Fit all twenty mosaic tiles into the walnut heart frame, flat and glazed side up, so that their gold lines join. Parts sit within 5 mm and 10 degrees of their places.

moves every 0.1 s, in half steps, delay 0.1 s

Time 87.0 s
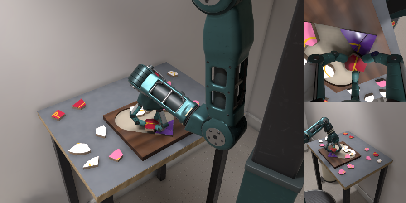C537 R503674448500600500458500409042t500471637i524514636m473516637e547626391

Ri489496494
Ri489496494
Ri489496494
Ri489496494
Ri489496494
R500500500499500498500i489496494
R501500502500504492500i489496493
R501500502500508484500i489496493
R500504502496506484500i489496493
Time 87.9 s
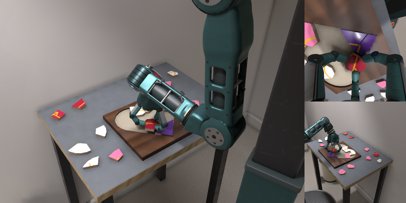C537 R503674448504600500456502410042t500471637i524514636m473516637e545626394

R500510502490502489500i489497494
R502512500i489497494
R502512500t500503499i492497496m508496497
Rt500501500i497499499m503498499
R500502498t500499500i501500500m499500500
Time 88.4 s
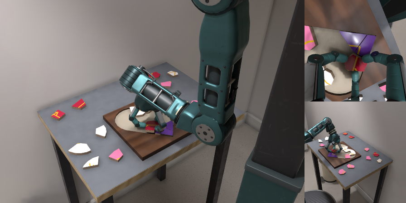C537 R504677448511599496454501411042t500471637i524514636m472516637e542627396

Rt500498500i501501500
Rt500497500i502501500m498501502
Rt500497500i504502500m498501502
Rm499500500
Ri503501501m501500499
